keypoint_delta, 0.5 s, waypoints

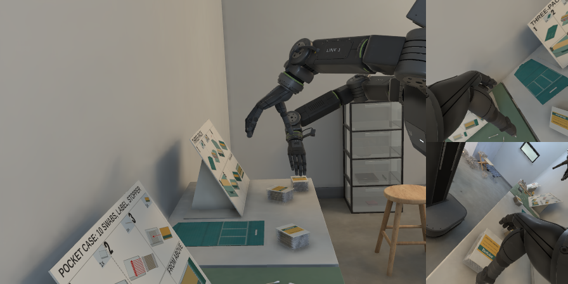R 298 462 1661, 0 100 -7, -5 -7 -100, 81, tips 13 -18 99, 18 96 100, 3 97 101, -11 98 98, -23 95 81. L 128 206 1120, 0 100 0, 99 0 -15, 81, tips 13 10 103, 18 -89 104, 3 -90 105, -11 -90 102, -24 -88 86. Base. Camera 532, -1 19 98, 100 7 0

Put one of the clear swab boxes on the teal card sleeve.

R501540501497501498499499498t500500499i500500499m500499499r500500500l500500500 L500500500
